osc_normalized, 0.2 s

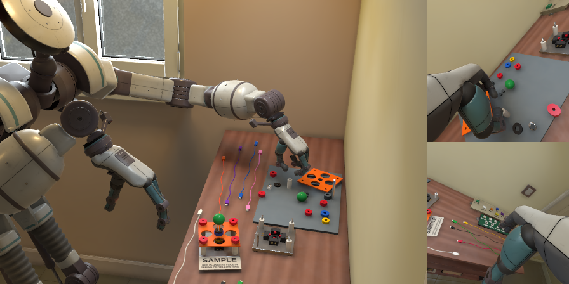R 618 -331 319, 0 0 -100, 100 0 0, 119, tips 21 -14 152, 30 130 154, 6 130 155. L 783 417 73, 1 0 -100, -97 24 -1, 13, tips 24 -35 133, 26 -81 136, 9 -55 92. Base. Camera 1216 -1279 1059, -35 82 -45, 92 40 1

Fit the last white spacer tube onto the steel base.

[0.000, 0.000, 0.000, 0.000, 0.000, 0.000, -1.00, 0.000, 0.000, 0.000, 0.000, 0.000, 0.000, 0.000, 0.000, 0.000, -0.017, 0.034, -0.068, -0.002, 0.006, 0.003, 0.78, 0.000, 0.000, 0.000, 0.000, 0.000, 0.000, 0.000, 0.000, 0.000, 0.000, 0.000, 0.000]
